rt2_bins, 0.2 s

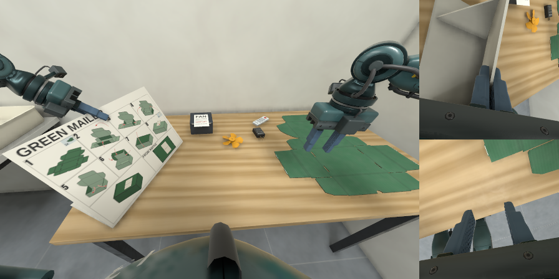R 415 -273 209, 0 1 -100, -1 -100 -1, 42. L 476 372 241, 35 -56 -75, -25 -83 50, 3. Base. Head 4 40. Camera 113 6 473, 76 5 -64, 7 -100 0

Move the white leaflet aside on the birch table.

0 152 117 113 132 128 124 166 128 128 129 128 128 128 195 128 128 128 128 128
